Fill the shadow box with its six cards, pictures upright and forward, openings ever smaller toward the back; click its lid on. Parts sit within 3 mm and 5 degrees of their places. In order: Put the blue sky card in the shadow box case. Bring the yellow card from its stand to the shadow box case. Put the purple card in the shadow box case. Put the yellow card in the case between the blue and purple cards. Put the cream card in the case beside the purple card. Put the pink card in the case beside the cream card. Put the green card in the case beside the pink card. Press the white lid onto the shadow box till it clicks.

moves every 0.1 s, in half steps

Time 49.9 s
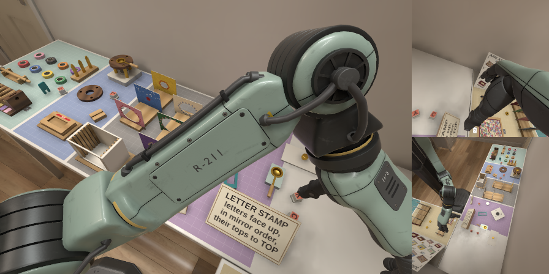C551 R556579275514599503570492429115t519487648i527625649m505626650r484626645e453566265

hold
B505500500
B516500500
B528500500
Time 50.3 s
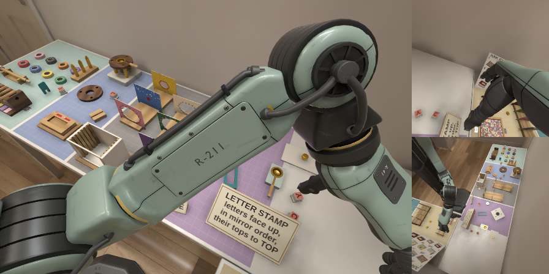C551 R557579278514599503570493429115t519487648i527625649m505626650r484626645e454566267

B534500500
B531500501
B518500501
hold
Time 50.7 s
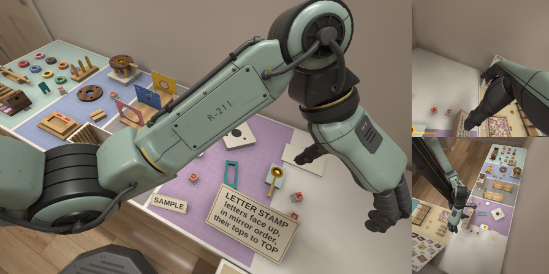C551 R560580292513599502570492429115t519487648i527625649m505626650r484626645e457566280

hold
hold
hold
hold
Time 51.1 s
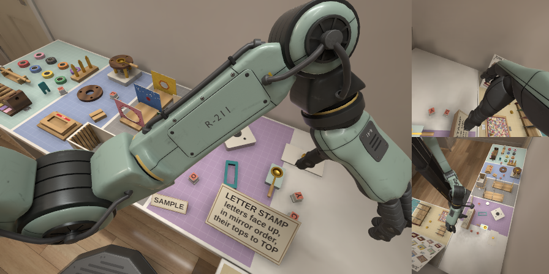C551 R559579289514599503570492429115t519487648i527625649m505626650r484626645e457566279

hold
hold
hold
hold
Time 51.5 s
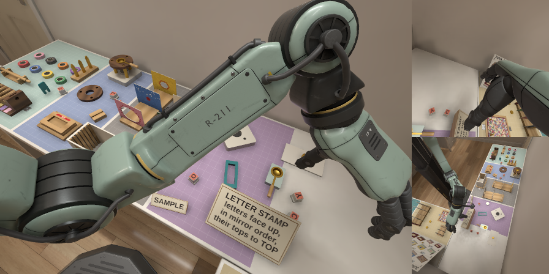C551 R559579289514599503570492429115t519487648i527625649m505626650r484626645e457566279

hold
Rm500498500
Ri497500500m500477498r500488501
Ri495500500m501448482r500451492
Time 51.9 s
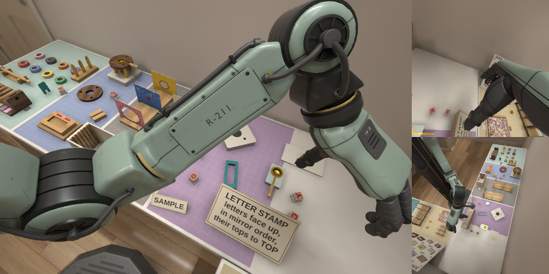C551 R559579289514599503570492429111t519487648i525625649m505609649r484617646e457566279

Ri493500499m502437455r501430465
Rm502455450r503442438
Rm502482466r502474446
hold
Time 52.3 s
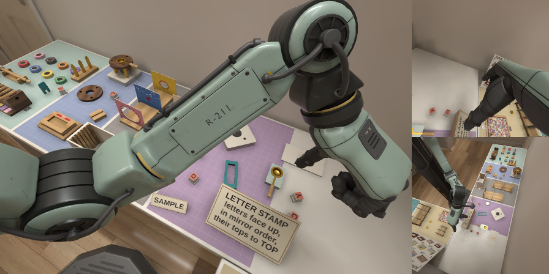C551 R559579290514599503570492429081t520487647i520621650m508553596r486548584e457566279

Rm500499493
Ri500501500m500500494
R492498505498496500500t500503501i500497500m500500496
R481498512496490498500t500507501i500493500
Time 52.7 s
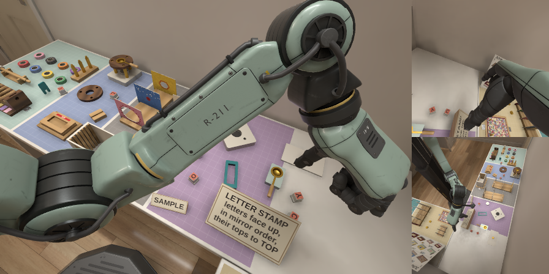C551 R558579290514599502572492431078t520489648i520618650m508553590r487548580e456567279

R460496525492482497500t500510501i500491500
R441492537490472495500t500511500i500491500
R426490546485464493500t500510500i500490500
R416490553483460493500t500510500i500490500
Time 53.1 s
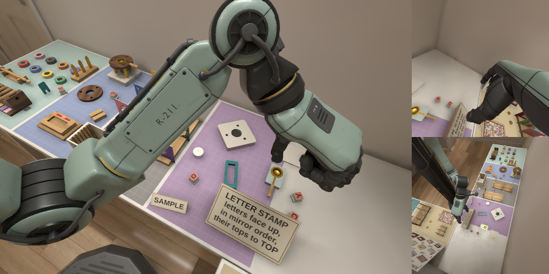C551 R545577298519598496585482450057t520503649i520605650m508553590r487548580e445574280

R414490555483458493500t500510500i500490500
R414492553484458495500t500511500i500490500
R414492553482458496500t500511500i500489500
R412490554481458494500t500510500i500489500
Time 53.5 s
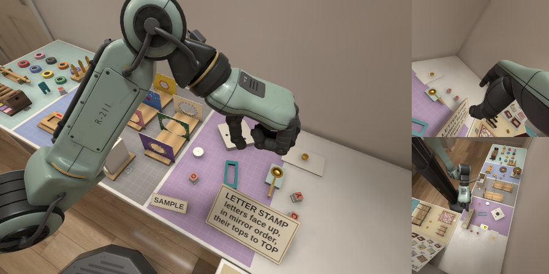C551 R529575308525596491594474478040t520514649i520594650m508553590r487548580e430582279

R412490554483458493500t500510500i500489500
R412492554484456495500t499510500i500489500
R414492553484456495500t500510500i501489500
R414492553484458495500t500510500i501495500
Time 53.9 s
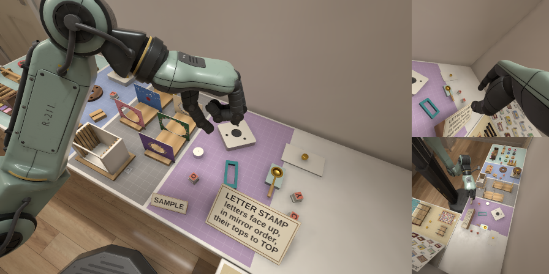C551 R507573321535593487593468517018t519528649i521578650m508553590r487548580e416587276

R412492556484458495500t500510500i500495500
R412492556484456495500t500503499i500495499r500500499
R414490553484456495500t501512496i502483495m500500497r500500497
R414492551483458493500t500502500i500499500m500499500r500501500
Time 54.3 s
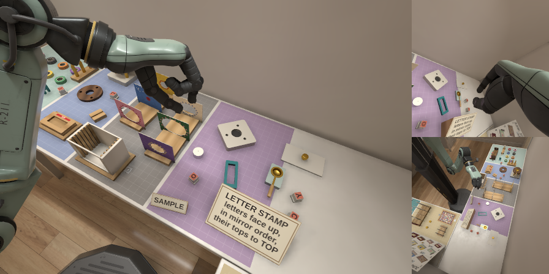C551 R489570333544589488580467550001t520539647i522567648m508553588r487548578e407589273

R412492554483458493500m500500501r500500501
R412492554482456496500i499507502
R414492553482456496500t501509497i502491497m500500498r500500498
R414492553484458495500t500501500i500501500m500499500r499500500
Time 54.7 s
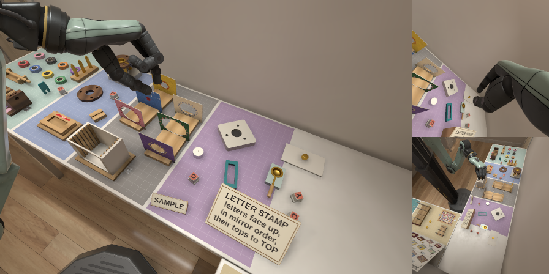C551 R470568344552585491558472576000t520542647i522568648m508552588r487548579e402590272

R416492551484460497500m500500501r500500501
R424492547486462497500m500500501r500500501
R439494539488468497500
R458496528492478499500
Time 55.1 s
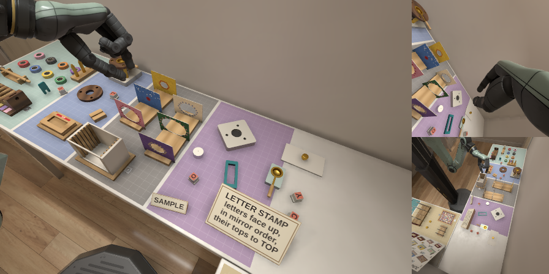C551 R455566353557582496536479591006t519538649i521574650m508552590r487548580e399590274

R477498516496488500500
R493500507
hold
hold
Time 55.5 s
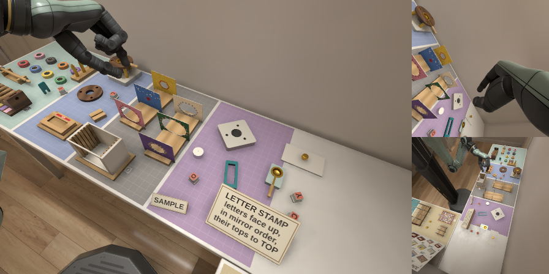C551 R453566354557582497533481592006t519538649i521574650m508552590r487548580e399590275

hold
R500504500
R500514500e500514500
R500526500e500528502
R500538500e500538500
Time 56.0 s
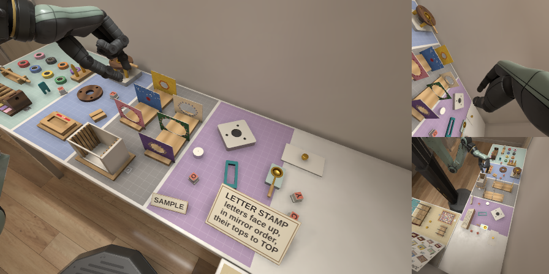C551 R453570354557582497533481592006t519538649i521574650m508552590r487548580e399593275

R500548500e497542492
R500550500e497544492
R500546500e500542496
R500542500e500542500
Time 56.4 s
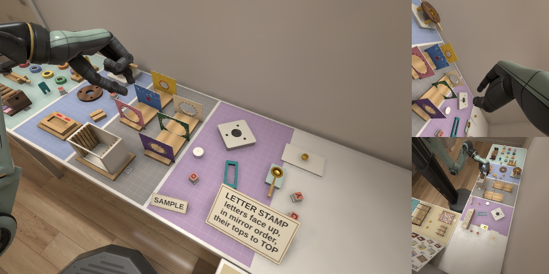C551 R453580354557582497533480592006t519538649i521574650m508552590r487548580e399602273

R500540500e500542502
R500538500e500542502
R500542500e500540500
R500540500e500540500
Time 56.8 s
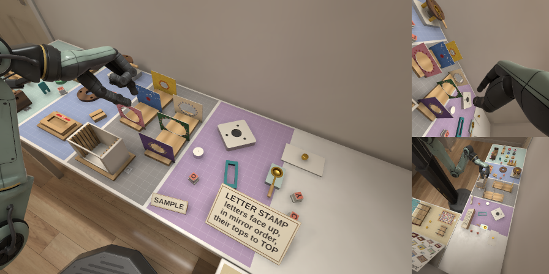C551 R453589354557582497533480592006t519538649i521574650m508552590r487548580e399611273

R500538500e500540500
R500538500e500540500
R500540500e500540500
R500536500e500540504
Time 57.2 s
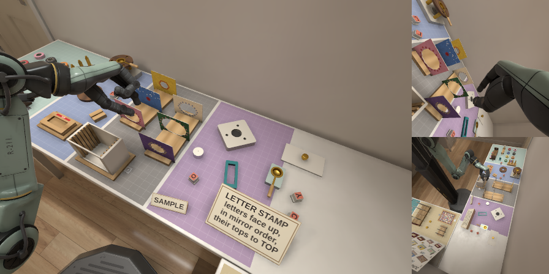C551 R453598354557582497533480592006t519538649i521574650m508552590r487548580e399620273

R500526500e503536514
Re503520512
hold
hold
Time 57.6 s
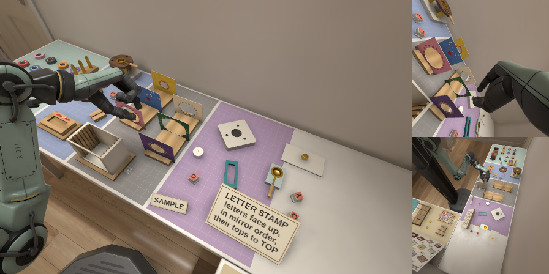C551 R453601354557582497533480592006t519538649i521574650m508552590r487548580e399625275

hold
hold
R497504514500500498500
R497508530498504496500
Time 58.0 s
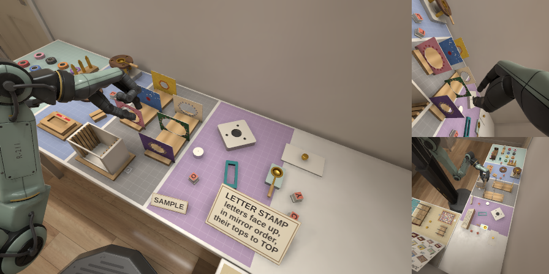C551 R453601355557582497533480592006t519538649i521574650m508552590r487548580e399625276

R494514553498508494500
R492520571497508492500
R491522587495510490500
R490524593495512490500
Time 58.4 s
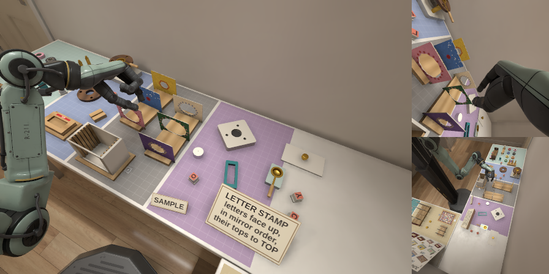C551 R452605370561578490538481591006t519538649i521574650m508552590r487548580e398622285

R488524597497512488500
R490524597497512488500
R490524595497512490500
R490524593497510490500
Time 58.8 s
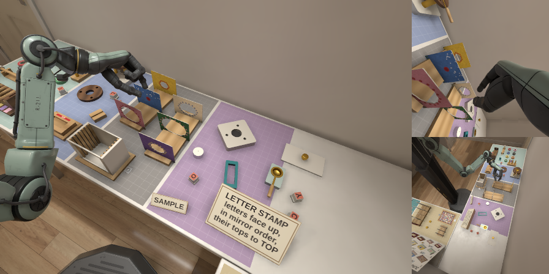C551 R450610391566573481546481587006t519538649i521574650m508552590r487548580e396616300

R491524587497510490500
R493526583497510490500
R494530569497506492500
R496538547500504496500
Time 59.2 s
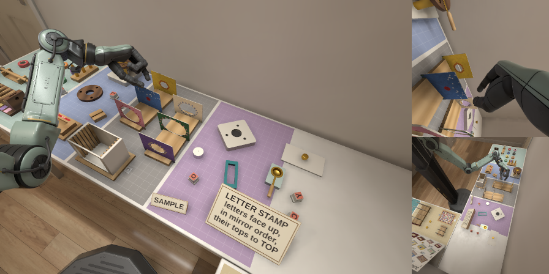C551 R448616408569567473551481584006t519538649i521574650m508552590r487548580e394608314

R498534526502502498500
R499524510
R500514502
R500508500
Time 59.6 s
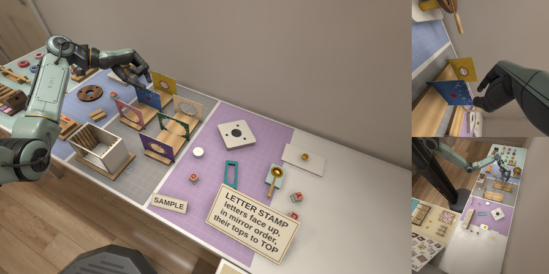C551 R447621412570566473552479583006t519538649i521574650m508552590r487548580e394607316

R500504500500500500500
hold
hold
R500502500
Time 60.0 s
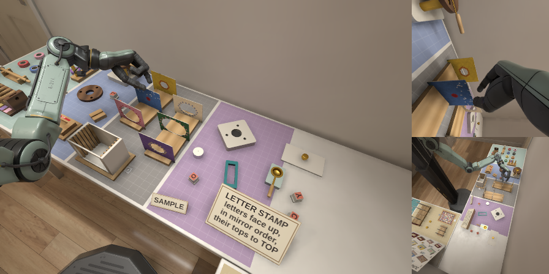C551 R447622412570566473552479583006t519538649i521574650m508552590r487548580e394607316

R500508498
R500514498t500502500
R500522498t500505500i500497500
R500524498t500505500
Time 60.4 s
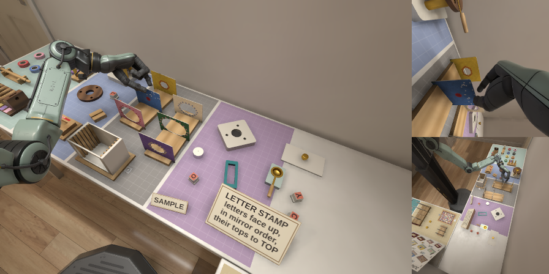C551 R447625411570566473552480583002t520541649i521572650m508552590r487548580e394607315

R500520500t500505500i500497500
R500514500t500504500i500497500
R500508500t500504500i500497500
Rt500504500i501496500
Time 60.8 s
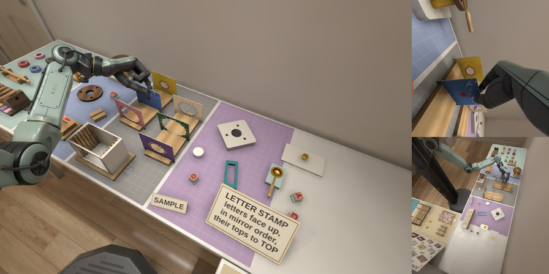C551 R447628411570566473552480583000t520546649i522569650m508552590r487548580e394608315

Rt500504500i501496500
Rt500499500i501496500
Rt500499500i500496501
R500500500t500503499i499500500
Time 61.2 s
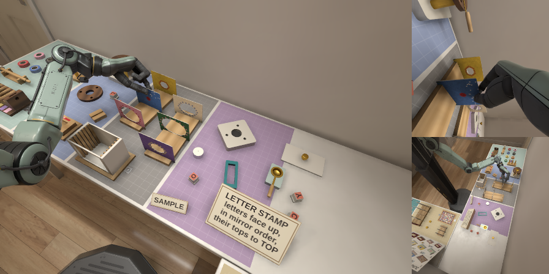C551 R447628411570566473552479583000t520546649i522565651m508552590r487548580e394608315

R500498500t500508498i500497498m500500499r500500499
R500486500t501512497i501493497m500499496r500500496
R500468500t501511497i502491497
R500444498t501509497m500500496r500500496
